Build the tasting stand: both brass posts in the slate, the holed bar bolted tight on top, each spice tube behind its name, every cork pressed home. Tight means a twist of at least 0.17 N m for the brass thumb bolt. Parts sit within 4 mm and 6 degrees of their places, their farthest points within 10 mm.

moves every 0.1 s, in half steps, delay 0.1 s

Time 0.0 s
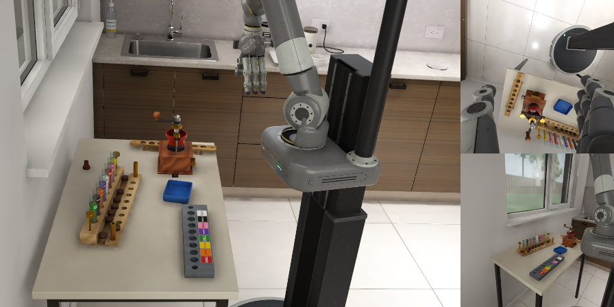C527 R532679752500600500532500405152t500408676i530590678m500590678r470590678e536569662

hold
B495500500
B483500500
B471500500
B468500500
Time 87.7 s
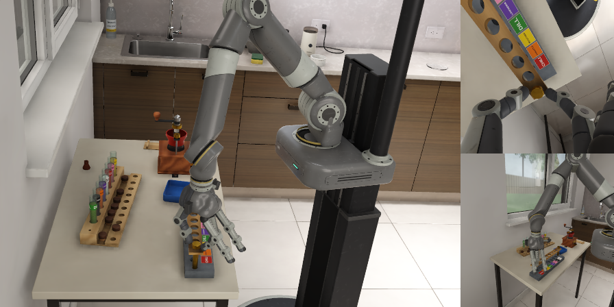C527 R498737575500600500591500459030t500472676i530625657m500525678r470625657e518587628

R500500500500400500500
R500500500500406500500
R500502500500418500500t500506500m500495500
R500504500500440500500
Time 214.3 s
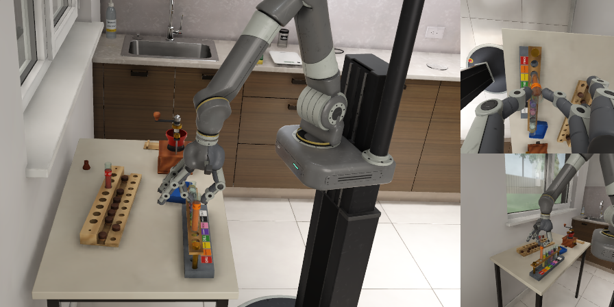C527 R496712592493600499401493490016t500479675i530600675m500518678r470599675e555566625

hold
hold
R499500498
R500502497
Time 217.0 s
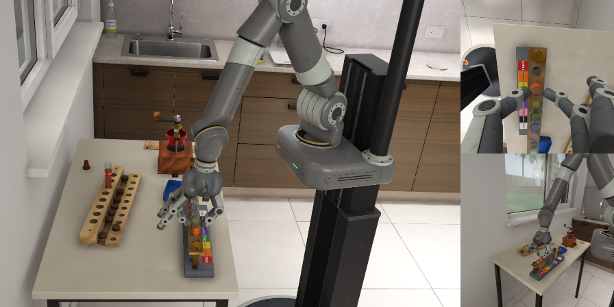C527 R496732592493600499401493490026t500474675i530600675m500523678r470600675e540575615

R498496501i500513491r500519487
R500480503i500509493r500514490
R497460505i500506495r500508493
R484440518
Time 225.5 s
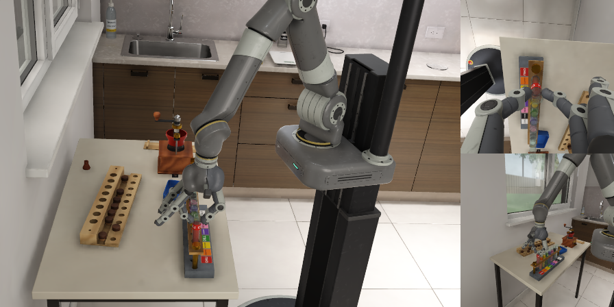C527 R497724583494600503401494490017t500478675i530606672m500518677r470598675e546573614

R500528500t500508497m500489496
R501520502t500507498i500502498m500491497r500498501
R500514500t500505499m500492498
R500510500t500504499i500503498m500494498
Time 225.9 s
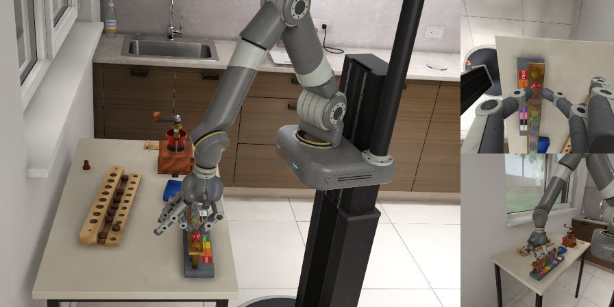C527 R497730583494600503401494490016t500479675i530605672m500518677r470596676e542576610

R500504500r500501499
Rm500493498
Rt500506498m500491497
Rt500507498m500489497r500500501
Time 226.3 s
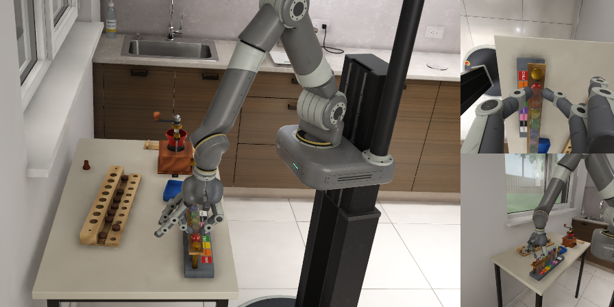C527 R497732583494600503401494490016t500479675i530606672m500518677r470596675e541577609

Rt500505498i500502499m500491497r500499500
Rt500502499i500501500m500497499r500499500
R500500500t500499500i500499500m500501500
Rt500498500i500499501m500503500
Rt500496500m500503500r500501500
Rt500495500m500504500
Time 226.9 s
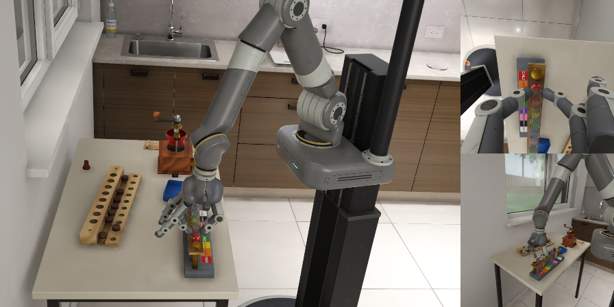C527 R497732583494600503401494490019t500478675i530602674m500520678r470595676e541577609

Ri500508495m500505500r500513493
Rt500497500i500515490r500517491
R498496501i500511492r500516490
R498476501i500513489r500515489
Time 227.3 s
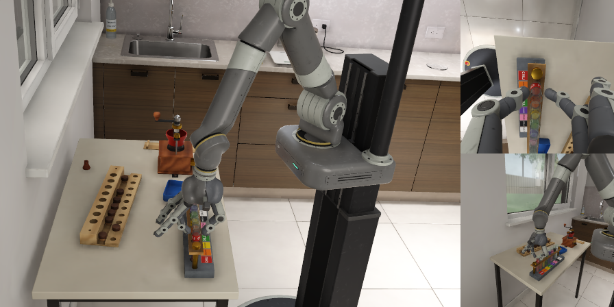C527 R497732583494600503401494490029t500473675i530609669m500525678r470607670e541577609

R497456503500498500500t500499500m500501500r500512491
R486444509499490498500r500509493
R470444517500480497500i500508493
R445476531500468497500r500501499
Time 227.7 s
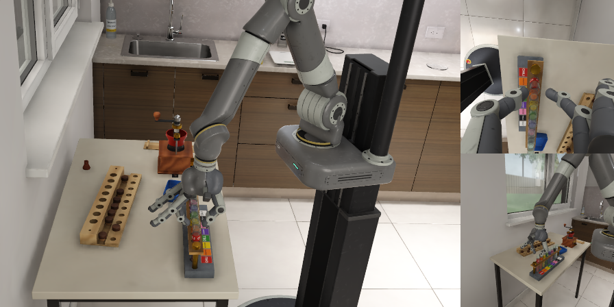C527 R496723583494600502401494487031t500472675i530616664m500526678r470624658e545573615

R428516539500458497500i500507494r500503497
R415538545500450497500i500506494
R411542549500446497500i500504497
R412542550499444498500i500505496
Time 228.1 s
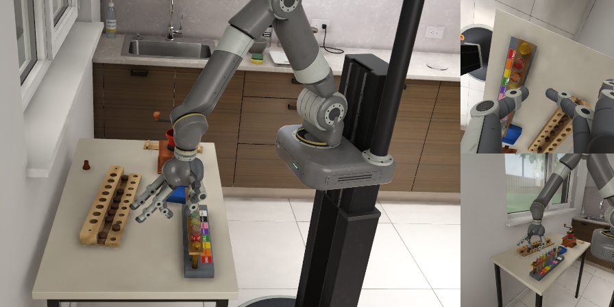C527 R481724591495600501410496457032t500472675i530620661m500526678r470622659e535576621

R411544549499446498500
R411544549502446499500
R411544549502444499500
R411542549500444500500i500502498
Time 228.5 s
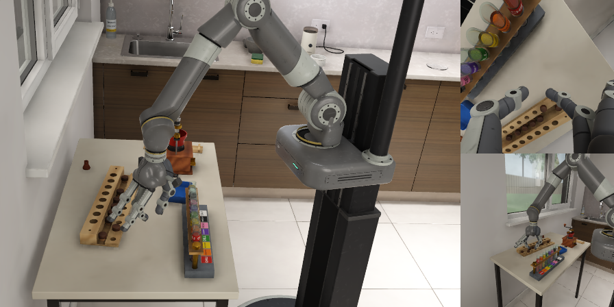C527 R461733602498600499435498424032t500472675i530623659m500526678r470622659e517587630

R411542549500446500500
R415544545502454499500
R426548539500462500500
R451546526501476502500i500503497
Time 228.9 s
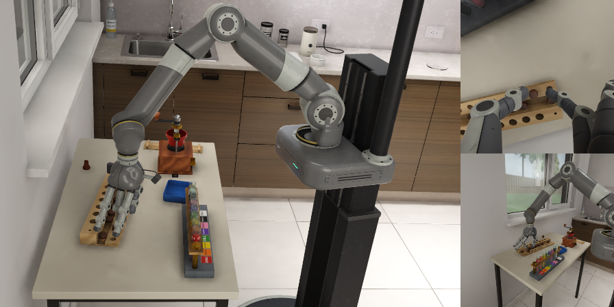C527 R442743613501600500471500404032t500472675i530623659m500526678r470622659e503602640

R476538515501490502500
R493520504r500504496
R498506501
hold
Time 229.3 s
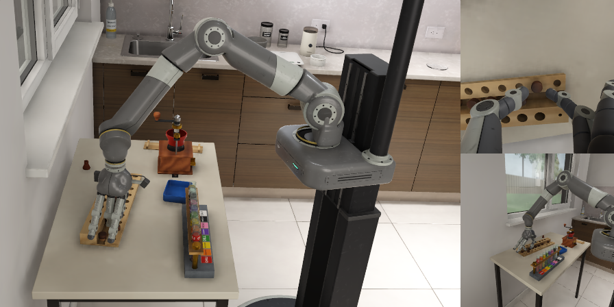C527 R435751617501600500482500402032t500472675i530622659m500526678r470622659e497611643

hold
R504512499
R504526499t500503500i500502498m500496500r500503498
R503528500t500504500
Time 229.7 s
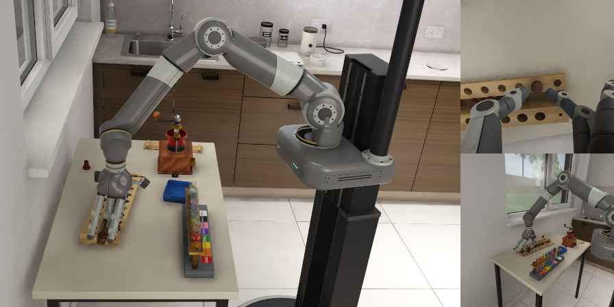C527 R435752617500600500482500402032t500472675i530622659m500526678r470622659e497611643

R500522500m500496500
Rt500504500m500496500
Rt500504500m500496500
Rm500496500
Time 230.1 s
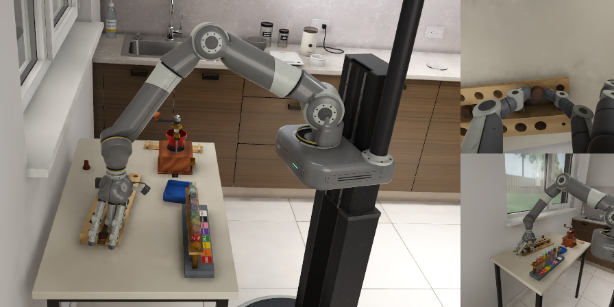C527 R435757617500600500482500402023t500475675i530621660m500522678r470624657e496614642

Rt500501500m500497499r500500501
Rt500503499i500500499m500493497r500495505
Rt500504499i500495504m500491497r500493506
Rt500506498i500493506m500491497r500491508
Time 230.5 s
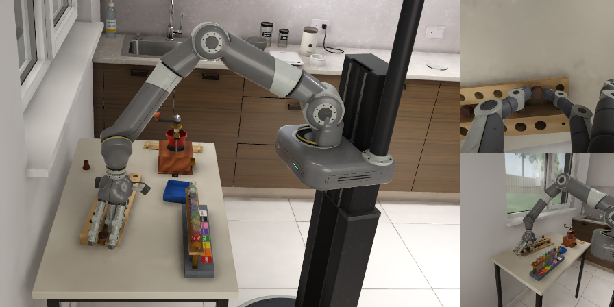C527 R435757617500600500482500402020t500477676i530619662m500520678r470622659e496614642

Ri500494505r500491507
R500498500i500495503r500493505
R502484499i500496503r500494504
R504464499i500498501r500495503
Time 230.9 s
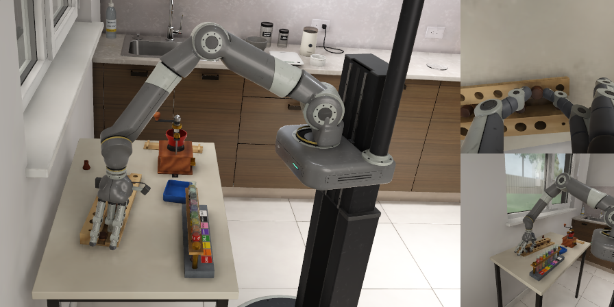C527 R435757617500600500482500402019t500477676i530610669m500520678r470612667e496614642

R516442491498508501500r500495503
R533428483500516500500r500495503
R552426472500532500500i500497502r500495503
R569434463500548500500i500495503r500496502
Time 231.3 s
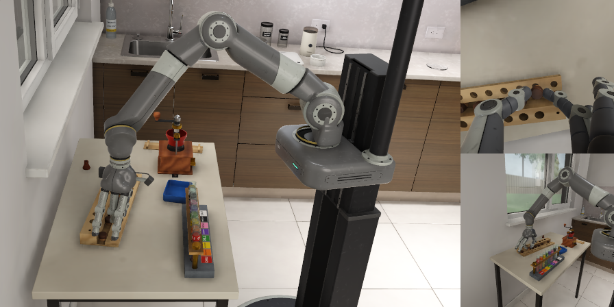C527 R439745615499600500476499403019t500477675i530608670m500520678r470606671e502604642

R577446459502554499500
R583454456502556499500i500498501m500492498r500497501
R585460455500558497500i500498501r500497502
R586464454499556498500r500496502
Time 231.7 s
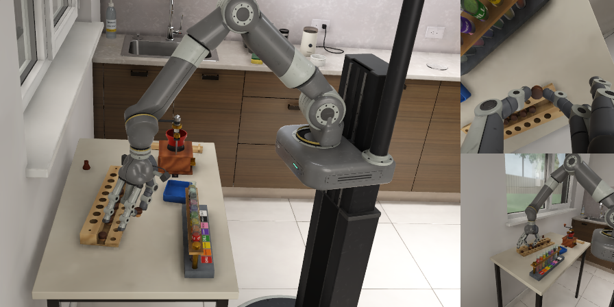C527 R458731605499600500436499423020t500477675i530603673m500520678r470600674e518586631

R586468454499556498500
R588470452500556497500i500498501r500499500
R588472452500556497500r500499500
R589474454502554499500
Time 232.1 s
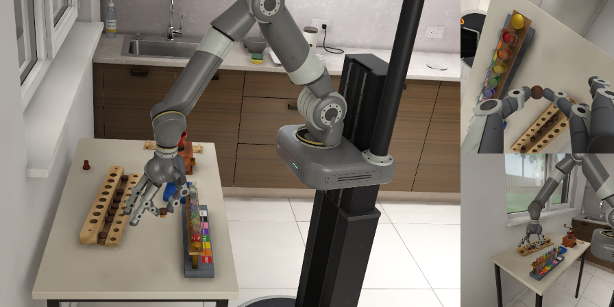C527 R475725596499600500412499453019t500477675i530602674m500520678r470597676e529578625

R583480456500546500500i500498501r500497501
R576486460499536498500
R555498472500520497500
R533510483502508499500
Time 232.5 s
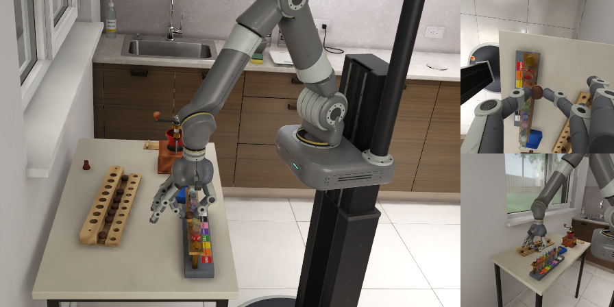C527 R493720586499600500401499487019t500477675i530600675m500520678r470595676e543572619

R514510491
hold
R500498500499498498500
hold
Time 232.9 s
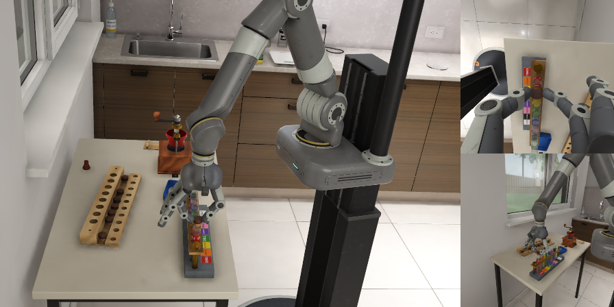C527 R497722583499600501400499491019t500477675i530599675m500520678r470594676e544572617

hold
R498504501
R497506503
R496508501
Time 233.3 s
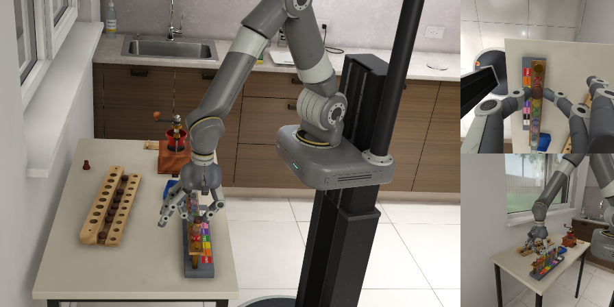C527 R497722583500600500401500490019t500477675i530599675m500520678r470594676e544572617

R498512501
R500514500
R500512500
R500508500
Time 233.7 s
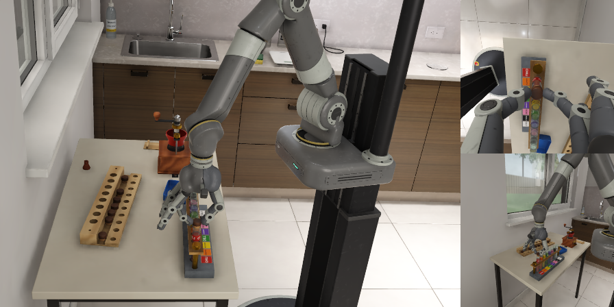C527 R497724584500600500401500490019t500477675i530599675m500520678r470594676e542574616

R500506500
hold
hold
R501500502t500504499m500494498
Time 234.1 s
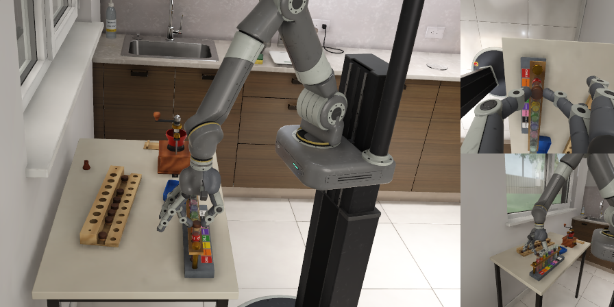C527 R497726584500600500401500490020t500477675i530599675m500520678r470594676e541574616

Rt500501500m500498500
Rt500499500m500501500
R500500500t500498500m500502500
Rt500497500m500503500
Rt500496500m500503500
Rt500497500i500503498m500504500r500504498
Ri500514491r500516492
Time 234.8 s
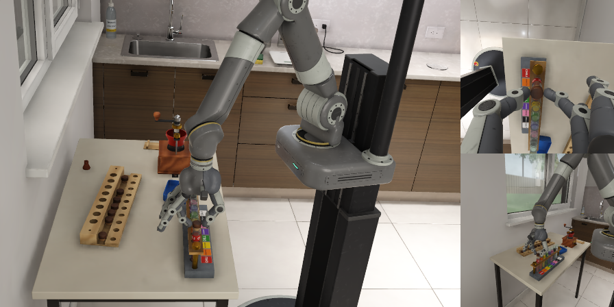C527 R497726584500600500401500490026t500474676i530599675m500523678r470594676e541574616

R498492501i500519487r500520489
R493476504i500516489r500518488
R480464507500494500500i500512491r500513490
R450468516500482500500i500508494r500510492
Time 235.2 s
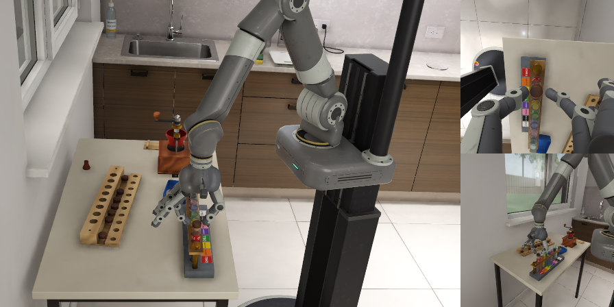C527 R496723584500600500401500490031t500472676i530616664m500526678r470613666e542573617

R421484524498468501500i500505496r500507494
R405506530498454501500i500502498
R402524530500444503500r500502498
R402532530500442503500i500501499
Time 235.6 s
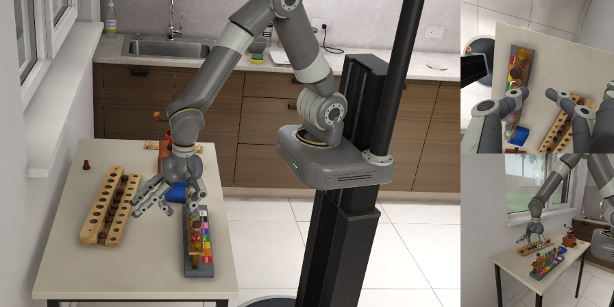C527 R481720589499600499406499467031t500472676i530624658m500526678r470623658e536575622

R404534531498442501500i500504496
R404534531497442503500
R404534531498442504500i500504497
R405532530498442504500
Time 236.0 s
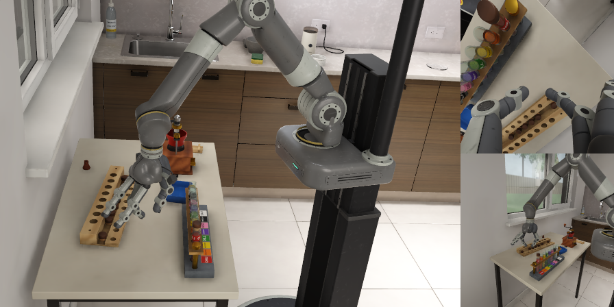C527 R460727595499600498430498429031t500472676i530622659m500526678r470624657e520585628

R405534530497444503500i500502498
R405542530498442501500
R414552528498444501500
R429564521497456503500
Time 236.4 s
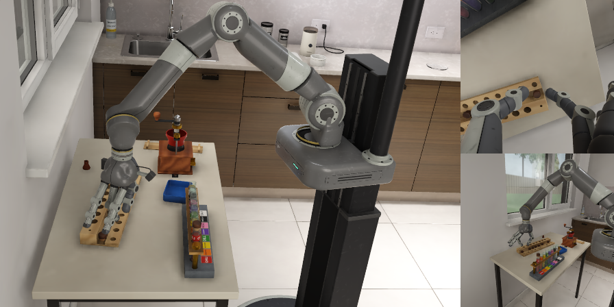C527 R438735602500600496467496406031t500472676i530625656m500526678r470624657e505600636

R448568515497470503500
R472560510500484503500
R490542503
R500518497
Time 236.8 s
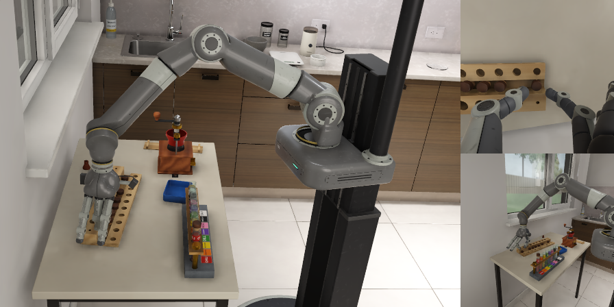C527 R426749606501600495492495400031t500472676i530625656m500526678r470624657e495616640

R502504499
hold
hold
R503512500
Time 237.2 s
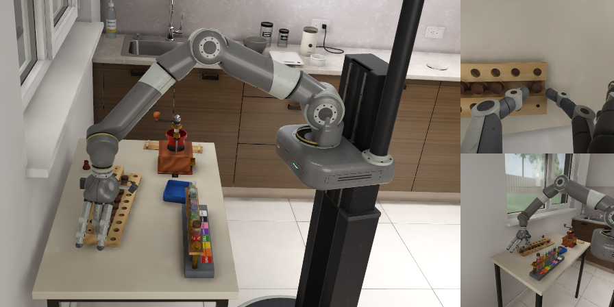C527 R426752606500600495492495400031t500472676i530625656m500526678r470624657e494618640

R503524500t500504500m500495500
R503526500t500505500m500494500
R500520500m500494500
R500512500t500505500m500494500
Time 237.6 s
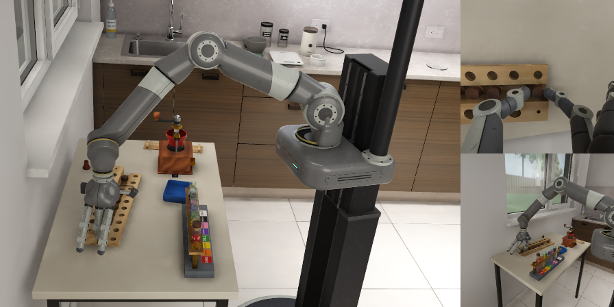C527 R427756606500600495492495400023t500475676i530625656m500522678r470624657e493620639

Rt500501500m500498499
Rt500503499i500497502m500494498r500498502
R500500500t500505498i500493506m500490496r500494505
Ri500493506r500493506
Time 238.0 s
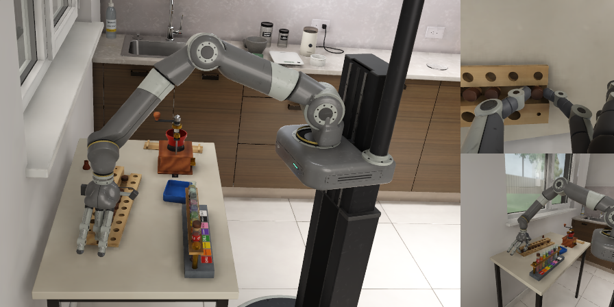C527 R427757606500600495492495400020t500477676i530622659m500520678r470622659e493621639

Rt500506498i500492506m500490497r500492506
Ri500492506r500492506
Ri500492506r500492506
R500496500i500492505r500492505
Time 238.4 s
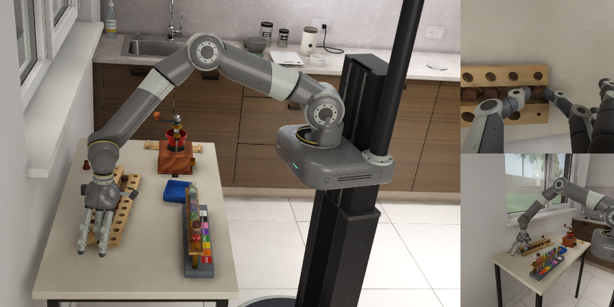C527 R427757606500600495492495400019t500477676i530612667m500520678r470612666e493621639

R500482500i500492505r500492505
R504464499i500492505r500492505
R520442496499506498500i500492505r500492505
R539428493499518498500i500492504r500491504
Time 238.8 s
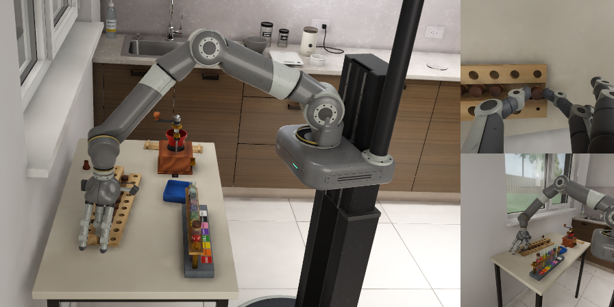C527 R428752606500600495491495401019t500477676i530604672m500520678r470604672e494618640

R559428490500536500500
R577436485500552500500i500496501r500495502
R587444482500558500500i500497501
R592452483500560497500
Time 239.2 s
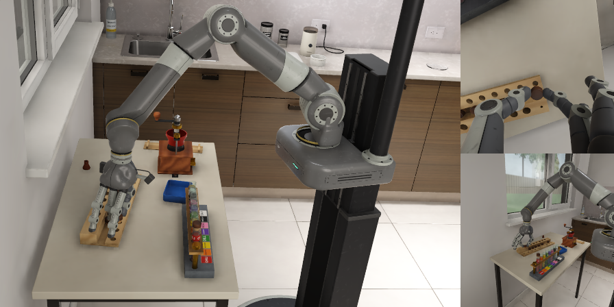C527 R442737603497600495461494408019t500477676i530596675m500520678r470595676e505600638

R597460482500560497500
R597464482500562497500
R598468480500562497500
R598470480502560499500
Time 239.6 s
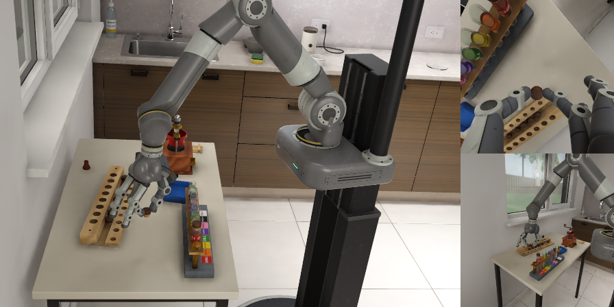C527 R463728599495600496423494436019t500477676i530595676m500520678r470595676e520584630

R598472480502560499500
R598474480499560498500
R594480481499550498500
R584488485502538499500
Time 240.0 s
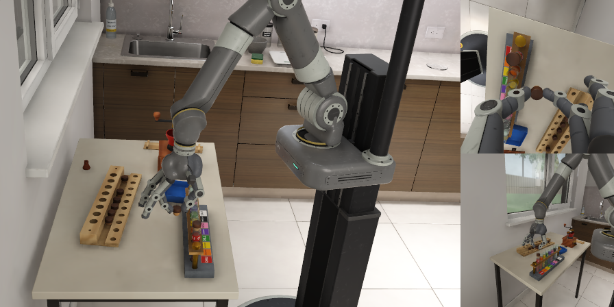C527 R485722595494600498403494476019t500477676i530595676m500520678r470595676e538574624

R561500488502522499500
R538508492
R516508497
R503504500500500497500
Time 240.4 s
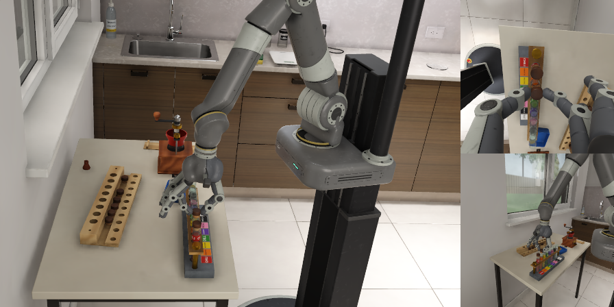C527 R497722592494600499401494490019t500477676i530595676m500520678r470595676e547570621

hold
hold
R500502500
R500504497
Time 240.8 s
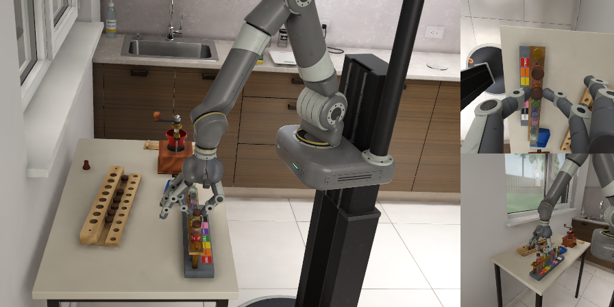C527 R497722592495600499401495490019t500477676i530595676m500520678r470595676e546570621

R500508497
R499512498
R500512500
R500512500
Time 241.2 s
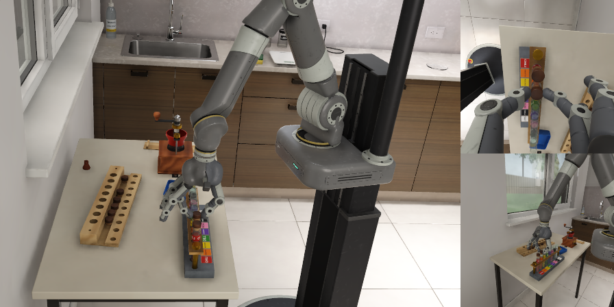C527 R496724592495600500401495490019t500477676i530595676m500520678r470595676e545571620

R501510502
R500506500
hold
hold
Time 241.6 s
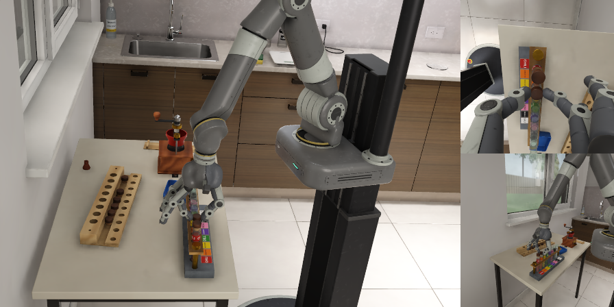C527 R497726592495600499401495490019t500477676i530595676m500520678r470595676e543572619

Rt500504499m500493498
R498498501t500501499m500498499
Rt500499500m500501500
Rt500498500m500502500
Rt500497500m500503500
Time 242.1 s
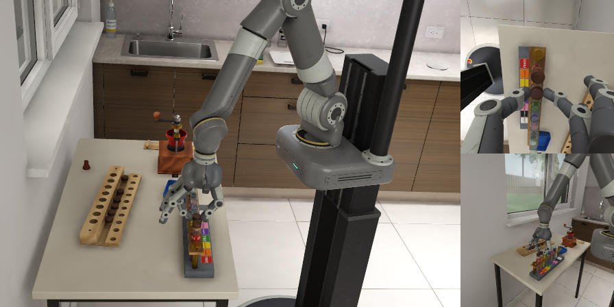C527 R496726592495600499401495490022t500476676i530595676m500521679r470595676e543572619

Rt500496500m500504500
Ri500505497m500504500r500505497
Ri500516492r500517491
R500492500i500517491r500520488
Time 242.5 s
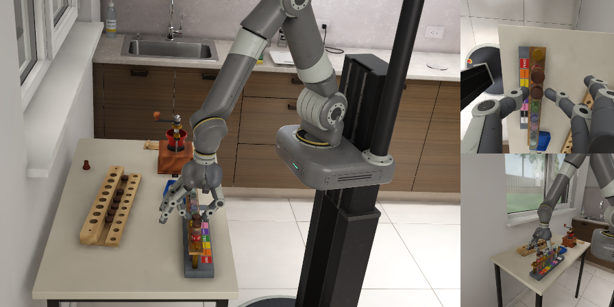C527 R496726592495600499401495490029t500473676i530596675m500525679r470596676e543572619

R495476504i500519488r500516490
R481460511500496500500i500514489r500512491
R453454521502484499500i500510492r500509494
R428462532503470500500i500506495r500507495
